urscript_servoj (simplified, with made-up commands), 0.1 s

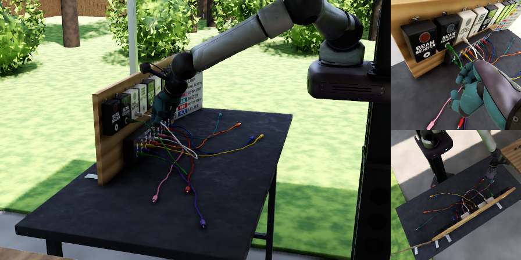R joints -71 74 -55 77 26 40 101, 592 312 197, 24 24 -94, 46 -88 -10, 8, tips 18 31 106, 18 63 107, 7 43 74, -10 40 66, -21 39 59. Torso joints 903. Base. Camera 82 1642 645, 26 -92 -31, -96 -27 0
servoj([-1.2423, 1.2891, -0.9569, 1.3369, 0.4481, 0.6994, 1.7615])
rq_move(235)
set_thumb([0.018, 0.031, 0.106])
set_index([0.018, 0.063, 0.107])
set_middle([0.007, 0.043, 0.074])
set_ring([-0.010, 0.040, 0.066])
set_little([-0.021, 0.039, 0.059])
set_torso([0.903])
set_base([0.000, 0.000, 0.0000])

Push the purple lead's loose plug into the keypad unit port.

servoj([-1.3177, 1.2687, -0.8976, 1.4294, 0.4313, 0.5387, 1.6612])
set_thumb([0.017, 0.031, 0.107])
set_index([0.017, 0.063, 0.107])
set_little([-0.021, 0.039, 0.060])
set_base([0.000, 0.000, 0.0002])
